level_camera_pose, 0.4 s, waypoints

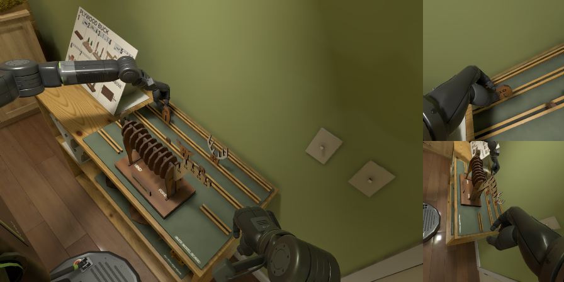R 137 548 188, 0 100 0, -20 0 98, 5, tips 15 32 125, 16 61 125, 6 44 74, -10 41 66, -21 39 60. L -93 748 786, 18 97 -18, -69 0 -73, 0, tips 15 -39 124, 16 -56 126, 7 -45 65, -10 -41 58, -21 -41 53. Base. Camera 1703, 11 76 64, 99 -14 0
R534637297500600500480500598005t500500500i500500500m500500500r500500500l500500500 L477687447518597482431500427000t500500500i500500500m500500500r500500500l500500500 B500500500

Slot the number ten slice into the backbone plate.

Rt500500499i499499500m500500499 L476683447519597483431500427000t501494498i501507498l500499499
